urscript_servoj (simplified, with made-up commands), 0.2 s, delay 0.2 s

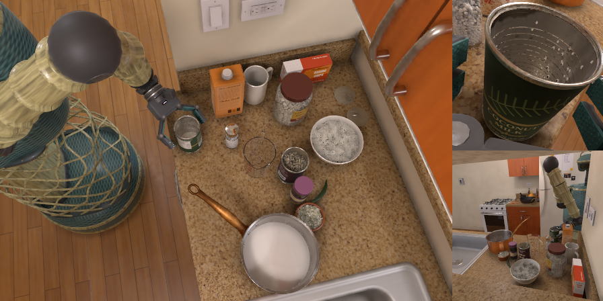R joints 138 13 27 140 74 90 -12, 567 -277 56, 46 -78 -42, -86 -50 0, 112. Torso joints 581. Camera 576 -757 1087, 8 36 -93, 97 -22 0
servoj([2.4104, 0.2317, 0.4717, 2.4354, 1.2976, 1.5698, -0.2169])
rq_move(0)
set_torso([0.581])

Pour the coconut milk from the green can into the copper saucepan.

servoj([2.4639, 0.1947, 0.5750, 2.4534, 1.4256, 1.5903, -0.2358])
